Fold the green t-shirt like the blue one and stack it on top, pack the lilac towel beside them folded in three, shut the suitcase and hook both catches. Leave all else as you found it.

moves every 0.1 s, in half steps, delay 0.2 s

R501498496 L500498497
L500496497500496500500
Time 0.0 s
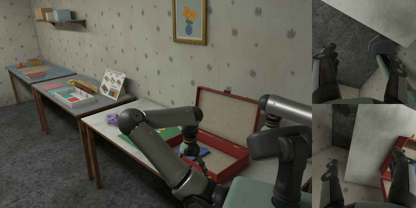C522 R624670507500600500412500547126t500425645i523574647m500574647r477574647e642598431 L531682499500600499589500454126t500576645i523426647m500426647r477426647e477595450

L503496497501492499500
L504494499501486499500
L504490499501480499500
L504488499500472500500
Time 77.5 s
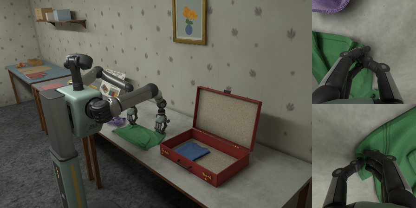C522 R497734697495600496425493434000t500492642i523507645m500510646r477507645e484628634 L438730734500600500575500566000t500495640i523506644m500484652r477506644e375620746

hold
Rm500495499
Rt500504499i500498500r500498500
Rm500494499
R497498494t500505498
R496492493501500499500i500498499r500498499
R496484493503500497500t500506497m500494498
R494474492504500496500m500493498
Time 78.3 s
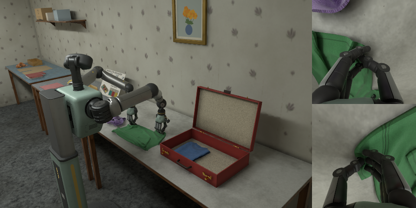C522 R496733697495600496425494434000t500492643i523505645m500510647r477505645e485627633 L438730734500600500575500566000t500495640i523506644m500484652r477506644e375620746

R493468490504500496500t500506498i500499500r500499500
R493470490504500496500
R493474493504500496500
R496480493i500499500r500499500
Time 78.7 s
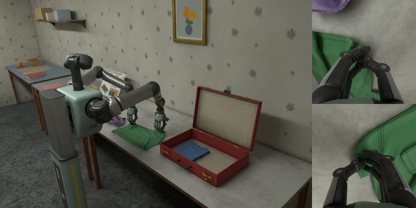C522 R495727695498600499425498434000t500493643i523504644m500510647r477504644e487622628 L438730734500600500575500566000t500495640i523506644m500484652r477506644e375620746

Rt500506497m500492497
R499494499r500499500
Ri500499500
hold
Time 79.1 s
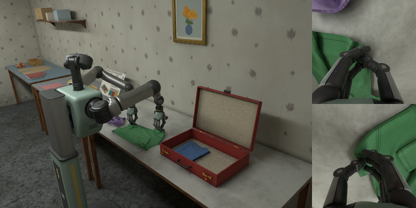C522 R495725695500600500425500434000t500493643i523503644m500510647r477503645e488621627 L438730734500600500575500566000t500495640i523506644m500484652r477506644e375620746

hold
Rr500499500
R499496496501500499500 L499496499
R496490493t500507497 L499494499501500499500
R491482489501500499500 L497492497
R486476486503500497500 L496490499503500497500
R481472482503500497500 L496486499504500496500
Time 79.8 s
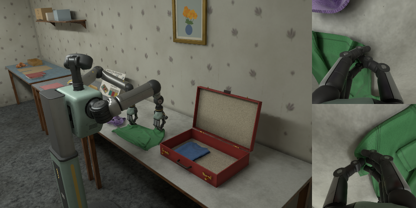C522 R495724694500600500425500434000t500493643i523502644m500510647r477503645e488620626 L438729734500600500575500566000t500495640i523506644m500484652r477506644e375620746

R478468476504500496500 L494486497504500496500
R473468474504500496500m500491497 L493486496504500496500
R470472471503500494500 L491488495506500494500
R468478470503500494500 L490490493506500494500
